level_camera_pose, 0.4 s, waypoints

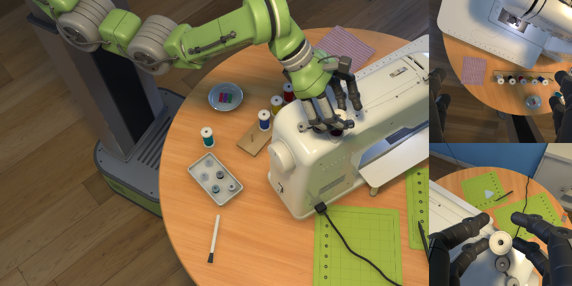R 150 841 533, 55 79 -28, -45 0 -89, 25, tips 18 -20 147, 18 21 146, -18 22 147, -18 -22 147. L 260 822 870, 2 99 -13, -61 -9 -79, 126, tips 18 74 147, 18 -74 147, -18 -74 147, -18 74 147. Camera 1234, -10 86 50, 99 11 0
R538710383555579472455500411025t500500500i500500500m500500500r500500500 L565705467502599487439491421126t500500500i500500500m500500500r500500500

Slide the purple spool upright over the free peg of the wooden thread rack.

R538710383555579472455500411000t500512495i500482493m500480493r500520493
